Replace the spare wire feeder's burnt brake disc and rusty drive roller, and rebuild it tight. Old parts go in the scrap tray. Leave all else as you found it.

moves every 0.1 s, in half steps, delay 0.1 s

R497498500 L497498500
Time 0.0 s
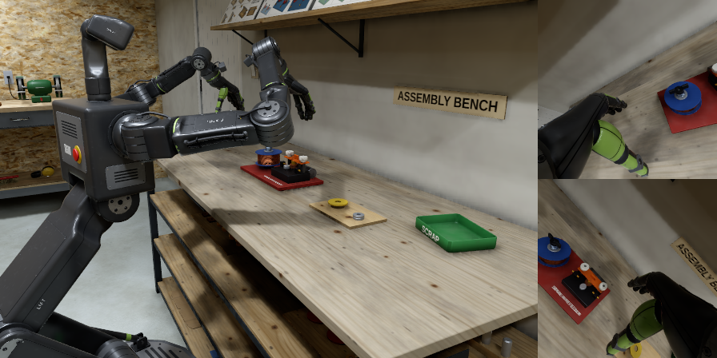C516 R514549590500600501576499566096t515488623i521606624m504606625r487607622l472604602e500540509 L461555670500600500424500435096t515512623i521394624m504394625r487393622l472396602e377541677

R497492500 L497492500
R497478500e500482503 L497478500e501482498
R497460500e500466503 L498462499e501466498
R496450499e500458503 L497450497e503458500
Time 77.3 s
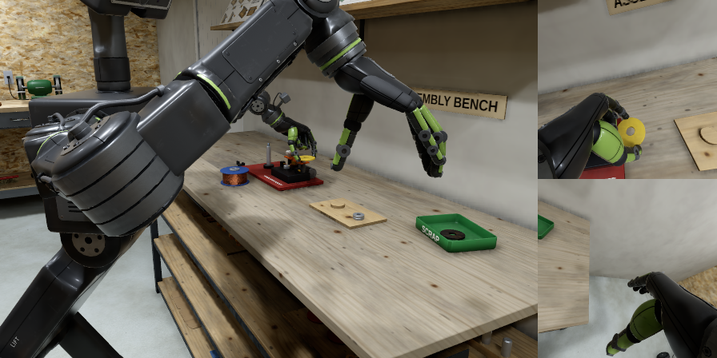C516 R537536392501600500599499487096t515488623i521606624m504606625r487607622l472604602e466527347 L524579599528591469423502436033t516486624i515422625m506455563r490457556l478458551e415542598

L453480597500482500500
L454480595500480500500e474510490
L454480595500480500500
L454480595500482500500
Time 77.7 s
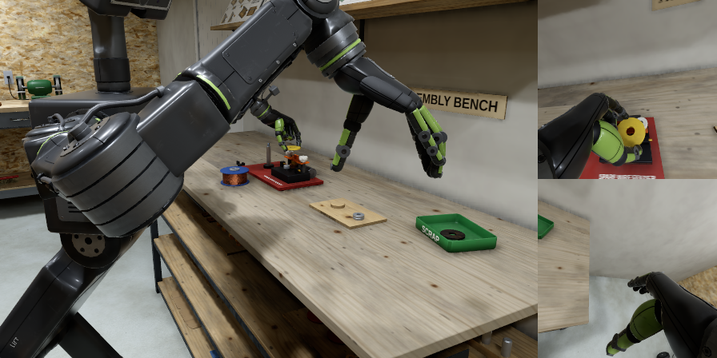C516 R537536392501600500599499487096t515488623i521606624m504606625r487607622l472604602e466527347 L515575620533590472433502426033t516486624i515422625m506455563r490457556l478458551e409543596

L451480595502482501500
L453480594502480501500
L454478595500480500500
L455486594501482498500e506502502
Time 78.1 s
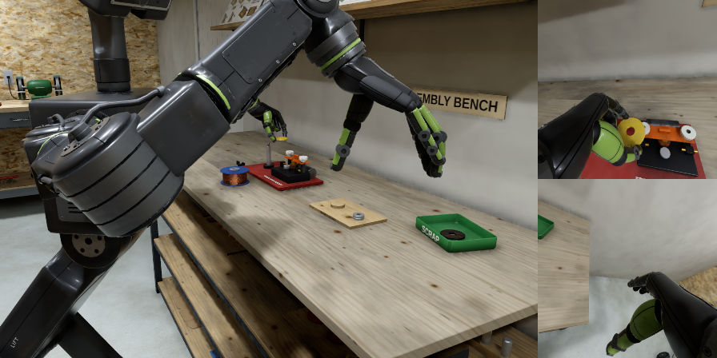C516 R537535392501600500599499487096t515488623i521606624m504606625r487607622l472604602e466527347 L504571642536591477444501417033t516486624i515422625m506455563r490457556l478458551e407542595

L457500589503482500500e510508504
L466518569502486501500
L481534537502492501500
L492534512
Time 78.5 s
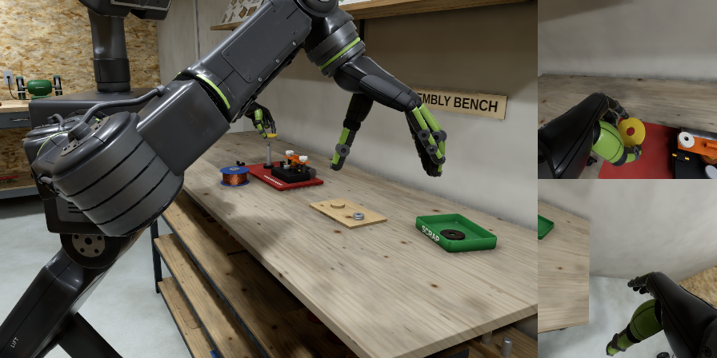C516 R536535392501600500599499487096t515488623i521606624m504606625r487607622l472604602e466527347 L498575657538591481452502412033t516486624i515422625m506455563r490457556l478458551e409544596

L496516502
hold
L500496497500498500500
hold
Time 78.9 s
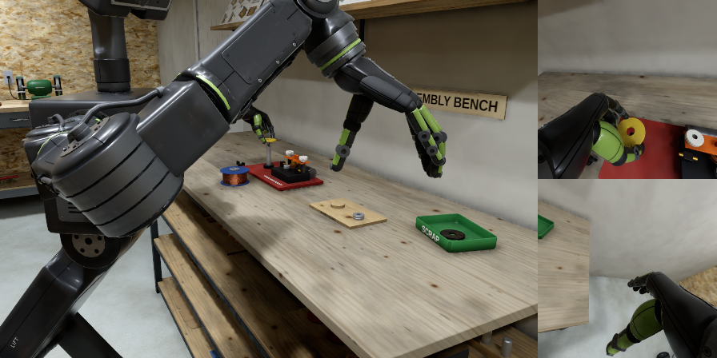C516 R536536392501600500599499487096t515488623i521606624m504606625r487607622l472604602e466527347 L497577657538591482453502412033t516486624i515422625m506455563r490457556l478458551e409544596

hold
L500508497
L500520497
L500524497
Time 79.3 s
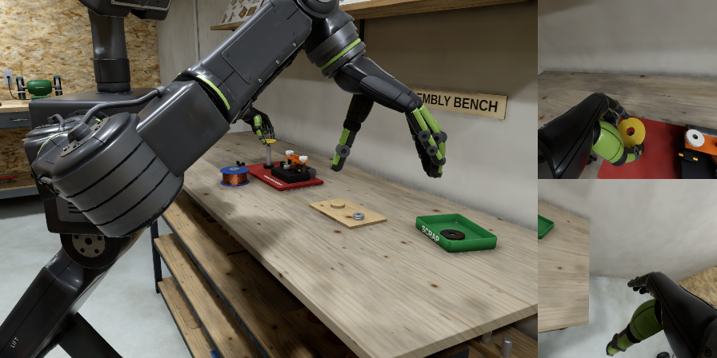C516 R537536392501600500599499487096t515488623i521606624m504606625r487607622l472604602e466527347 L497579657538591482453502412033t516486624i515422625m506455563r490457556l478458551e409544596

L500522497
L500512497
hold
hold
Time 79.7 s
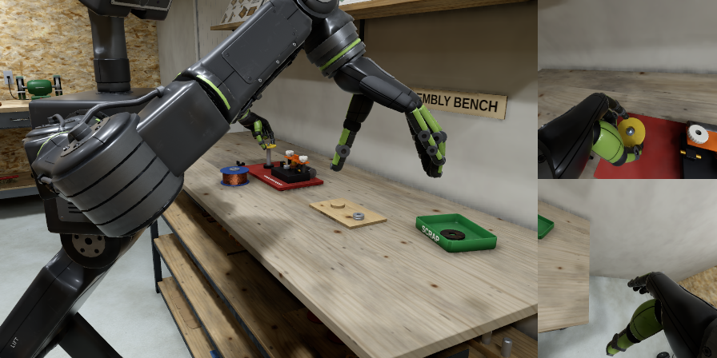C516 R537535392501600500599499487096t515488623i521606624m504606625r487607622l472604602e466527347 L497583657538591482453502412033t515486624i515422625m506455563r490457556l478458551e408545595

hold
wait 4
L500520497
L500544497
L501558498
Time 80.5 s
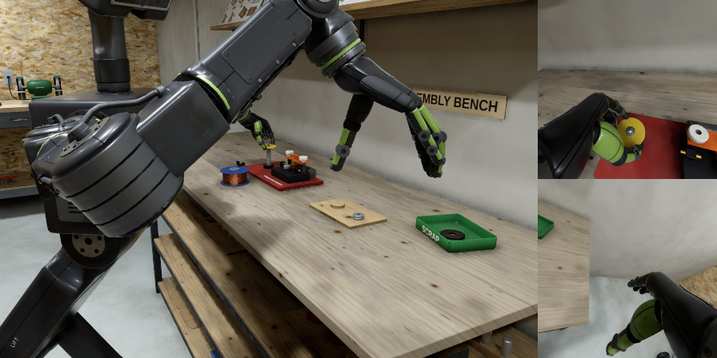C516 R536535392501600500599499487096t515488623i521606624m504606625r487607622l472604602e466527347 L497586657538591482453502412033t515486624i515422625m506455563r490457556l478458551e408546595

L501560498
L500552497
L500538497
L500518497
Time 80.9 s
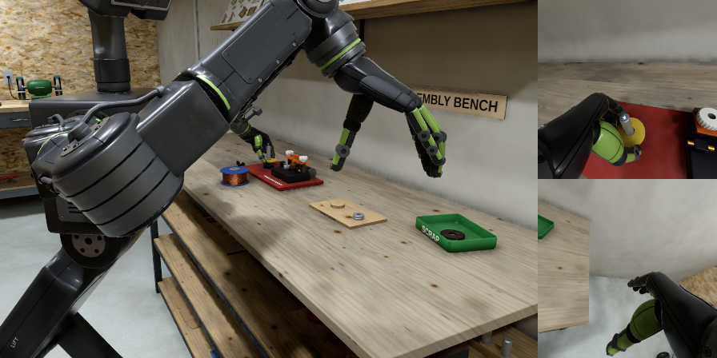C516 R537535392501600500599499487096t515488623i521606624m504606625r487607622l472604602e466527347 L497599657538591482453502412033t515486624i515422625m506455563r490457556l478458551e409549595

hold
hold
hold
Lt500492499i501508499
L500496497t500499500i500500501
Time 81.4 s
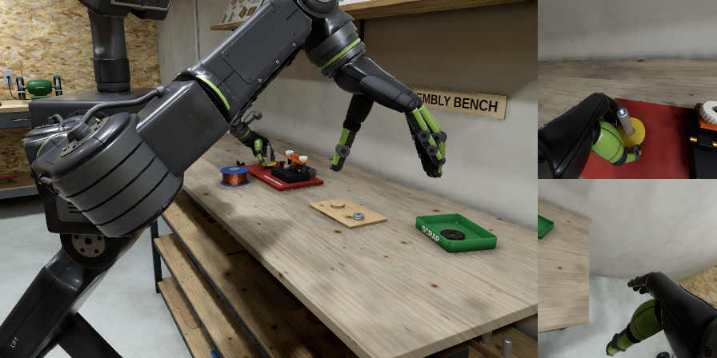C516 R536535392501600500599499487096t515488623i521606624m504606625r487607622l472604602e466527347 L497600657538591482453502412033t515487624i515422625m506455563r490457556l478458551e409549595

Lt500502500i500498500
L501490498t500504500i500496500
L500464497t500510500i500490499m500501503r500501502l500501501
L497432495t500520500i500478499m500500506r500503503l501503503e494490500
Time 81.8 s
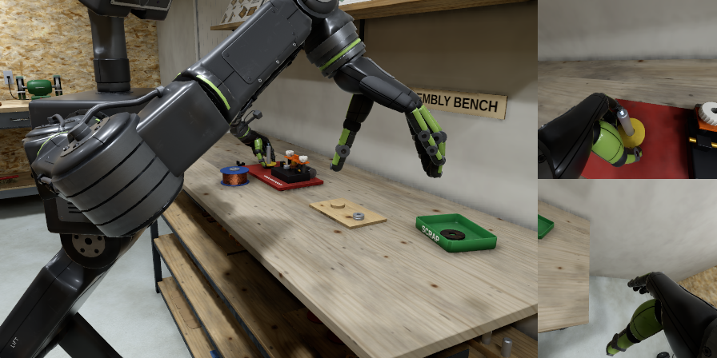C516 R537535392501600500599499487096t515488623i521606624m504606625r487607622l472604602e466527347 L497597657538591482453502412041t515492624i515416625m506456564r490457556l478458551e409548595

L489408488502498504500t500521499i500478498m500500506r500501505l500501504
L484396478502494507500m500500506r500501504l500501503
L470406458504490514500i500496499m500501505l501501505
L456426438506484521500r500500502
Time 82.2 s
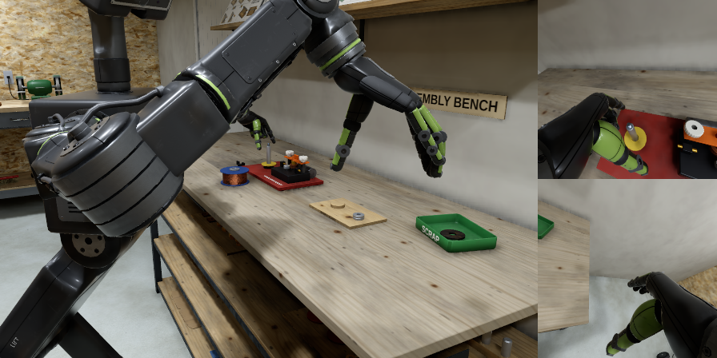C516 R537535392501600500599499487096t515488623i521606624m504606625r487607622l472604602e466527347 L493577652533593485457501410072t515512623i515394624m506456572r490459561l478461556e404541594

L445460423507480525500m500500502r500500502l501500504e450462475
L440494413508478528500r500500502l500500502e448472471
L437516411508478528500r500500502e454474471
L437528414506478529500r500500502e466474475
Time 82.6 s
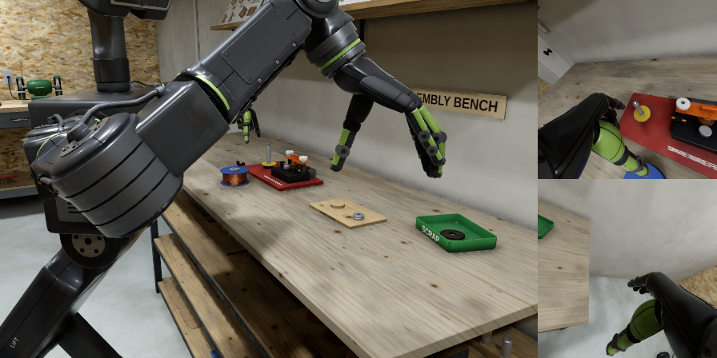C516 R536535392501600500599499487096t515488623i521606624m504606625r487607622l472604602e466527347 L480574635516599495472500404072t515512623i515394624m506456574r490459564l479461559e393534588

L444546422506480527500e475478480
L454560434504482522500r500501501
L473562458501490514500
L489552482499496507500r500500501
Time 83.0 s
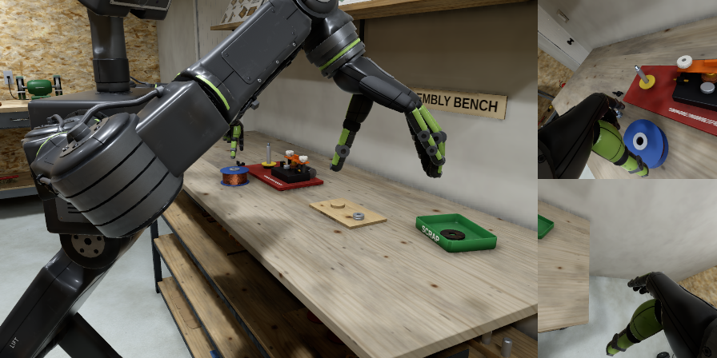C516 R536535391501600500599499487096t515488623i521606624m504606625r487607622l472604602e467527347 L470585622501600501484501401072t515512623i515394624m506456574r490460566l479461560e389530585

L497532495
hold
hold
hold
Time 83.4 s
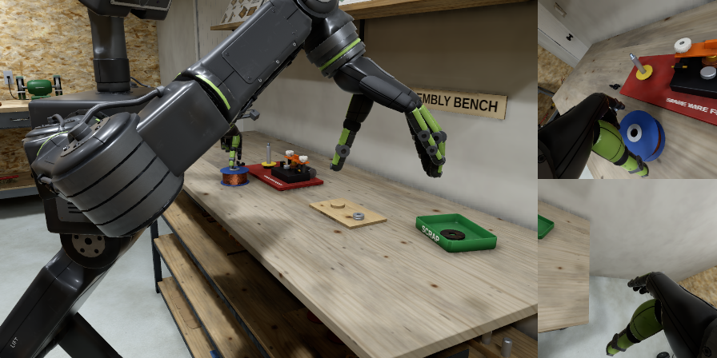C516 R536535392501600500599499487096t515488623i521606624m504606625r487607622l472604602e467527347 L469590621500600500485500401072t515512623i515394624m506456574r490460566l479461560e390531585

Li500499499m500500501
L501498498t500506497i502492496m499497511r500500504l500500501
Lt500515492i504482490m498473535r498491529l501500515
Lt499520487i505480488m498436538r495457547l497479540
Lt499517486i504481485m499422519r494423536l492437538
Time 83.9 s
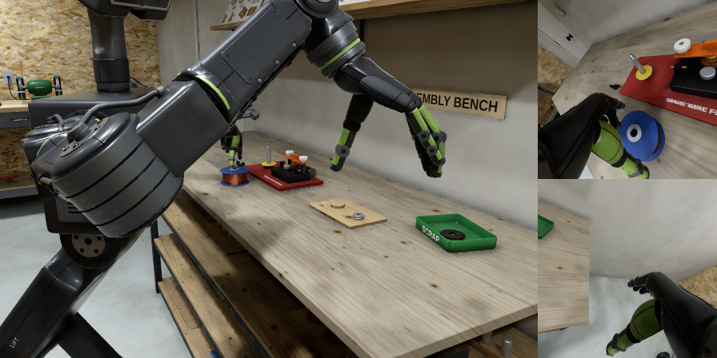C516 R536535392501600500599499487096t515488623i521606624m504606625r487607622l472604602e466527347 L470590621500600500485500401094t515523618i518385620m505442601r490457586l479462570e390531585

Lt500510491m500446500r498423507l490417506
Lm500473492r502453490l491439483
Lr503481490l498474480
Ll501492492
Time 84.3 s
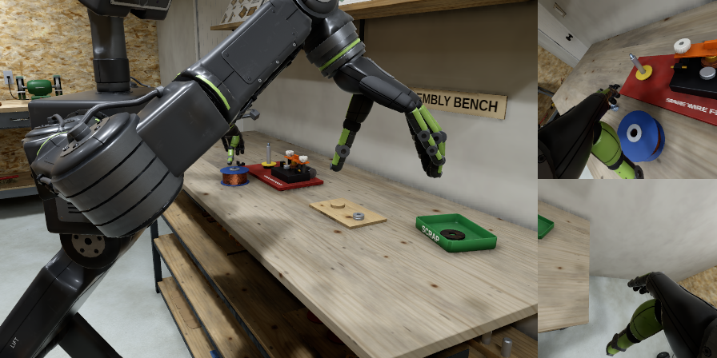C516 R536535392501600500599499487096t515488623i521606624m504606625r487607622l472604602e466527347 L470590621500600500484500401096t515536607i521370607m504373610r486373607l468380588e390531585

L501508498t500492507i500512510m500511510r501510509l504507507
L501524498t500488509m500512510r500511510
L503534497t500489508i500513509m500513509r500511509
L500536497t500492505i500506504l501503503
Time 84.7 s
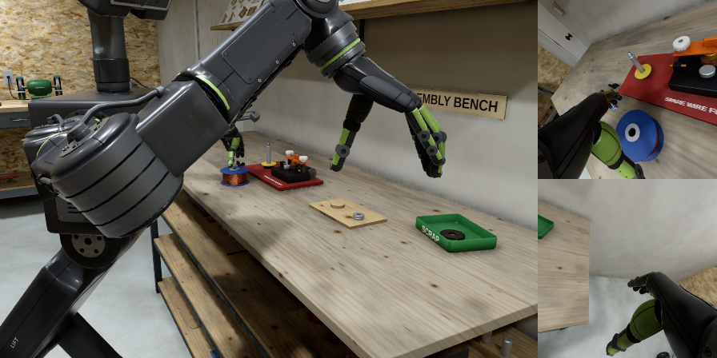C516 R536535391501600500599499487096t515488623i521606624m504606625r487607622l472604602e466527347 L470593621500600500485500401096t515528614i521381616m504381618r488380614l471384592e390532586

L501530498t500495503i500504503r500504503
L501520498t500497502i500500501m500499500l500503503
L500510497t500504498i500502501m500502501
Lt500505497m500500501
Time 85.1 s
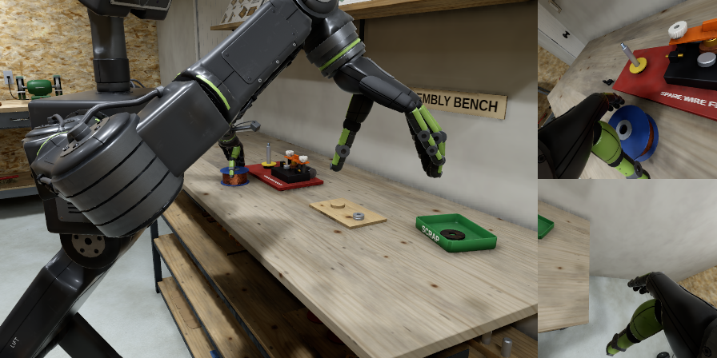C516 R536535392501600500599499487096t515488623i521606624m504606625r487607622l472604602e466527347 L470599621500600500485500401096t515521618i521385619m504385620r488385617l472387595e391533587

Lt500499500i500501500
Lt500496502i500502501m500501500
Lt500499501i500499500m500500499
Lt500498501i500499500
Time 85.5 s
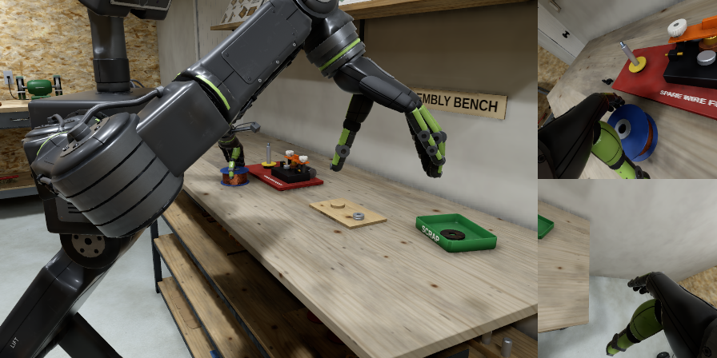C516 R536535392501600500599499487096t515488623i521606624m504606625r487607622l472604602e466527347 L470600621500600500485500401096t515521618i521387620m504386621r488385617l472388597e391533586

Lt500499500m500499500
Lt500495503i500506504m500504503r500506503l500505504
hold
Lt500495503i500509504m500505503r500506503
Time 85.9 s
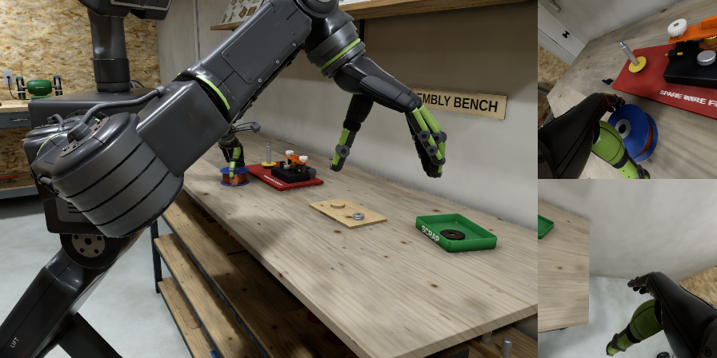C516 R536535392501600500599499487096t515488623i521606624m504606625r487607622l472604602e466527347 L470600621500600500485500401096t515518620i521390622m504389623r488390620l472391599e391533586

Lt500494503i500509503m500506503r500505502l501507504
Lt500495502i500503501m500506502r500505501
Lt500494502m500506501r500504501l500504502
Lm500505500r500505500l499500500
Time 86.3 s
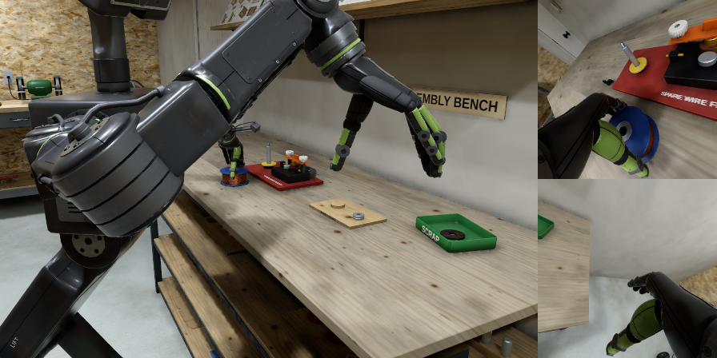C516 R536535392501600500599499487096t515488623i521606624m504606625r487607622l472604602e466527347 L470599621500600500485500401096t515511623i521395625m504396625r488396622l472398603e391533586

Lm500505500r500505500l500499500
Li500499500m500505500r500505500
Lt500493501m500505500r500505500l500496497
L500500497m500499500r500505500
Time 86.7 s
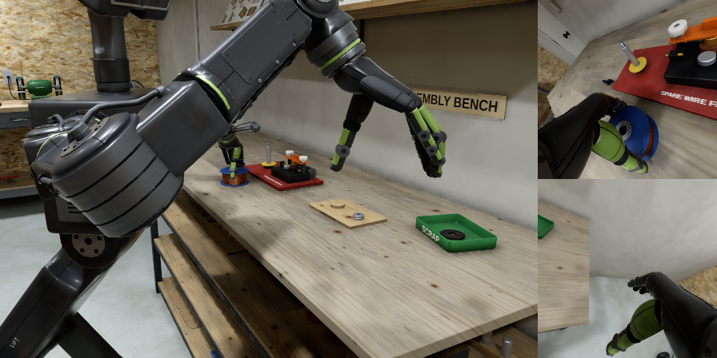C516 R536535392501600500599499487096t515488623i521606624m504606625r487607622l472604602e466527347 L470600621500600500484500401096t515508624i521394624m504401625r488401622l472396603e391533586

Lt500497500m500501500r499500500l500498499
Lt500480502i500512503m500507500r500503501l500502501
Lt501458500i499523505m500514500r500507501
Lt502441492i499531504m500518499r501510501
Lt502443492l500499499
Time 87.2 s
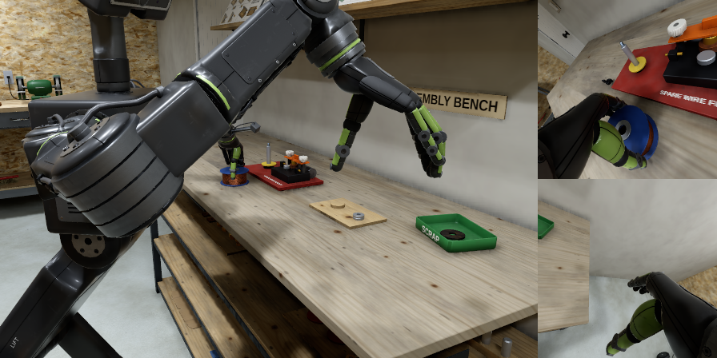C516 R536535391501600500599499487096t515488623i521606624m504606625r487607622l472604602e466527347 L470600621500600500484500401088t516502625i521397625m504402625r487402622l472398603e391533586

Lt502442490i499532504m501520499r501510501l500498499
hold
Ll500499499
hold
hold
